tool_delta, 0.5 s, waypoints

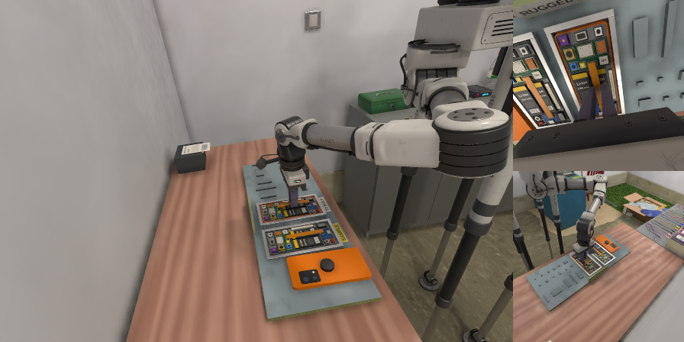R 56 501 621, 0 100 0, -14 0 99, 12. Base. Camera 544, -6 53 85, 99 11 0

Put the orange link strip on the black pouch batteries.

R499500508500500500505 B499500500
